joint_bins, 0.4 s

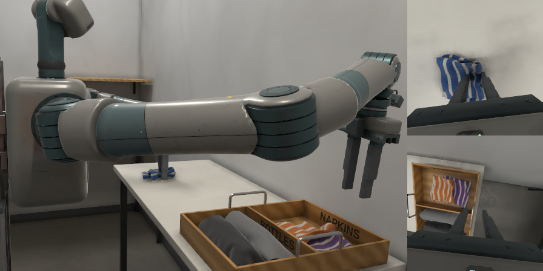R joints 100 52 -84 78 -82 103 -153, 658 -421 208, 0 9 -100, 0 -100 -9, 42. L joints 88 75 -96 112 85 -84 35, 499 478 15, 0 3 -100, -3 -100 -3, 37. Torso joints 607. Base. Camera 10 -1048 445, 40 90 -16, 92 -40 4

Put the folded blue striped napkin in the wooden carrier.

128 128 128 128 128 128 128 83 128 129 128 126 128 128 125 52 128 128 128 128
